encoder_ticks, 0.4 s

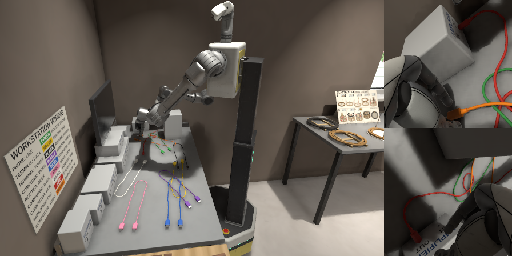R joints 20 18 -28 97 29 -79 -104, 644 -172 115, 71 -16 -68, -41 69 -59, 14, tips 15 29 134, 16 73 136, 7 47 80, -11 43 71. L joints 40 16 -67 67 26 -38 18, 667 -6 25, 11 9 -99, -66 75 0, 14, tips 15 -30 134, 17 -72 135, 7 -47 80, -11 -44 71. Torso joints 879. Base. Camera -208 1281 776, 30 -85 -42, -94 -34 1
2280,2253,1729,3156,2377,1146,865,14,15,29,134,16,73,136,7,47,80,-11,43,71,2508,2234,1284,2816,2344,1619,2248,14,15,-30,134,17,-72,135,7,-47,80,-11,-44,71,879,0,0,2048

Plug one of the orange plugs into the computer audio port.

2280,2253,1729,3156,2377,1146,865,15,15,29,134,16,72,136,7,47,80,-11,44,70,2549,2322,1266,2984,2381,1545,2191,13,15,-29,134,16,-71,135,6,-47,79,-11,-44,71,879,0,0,2048
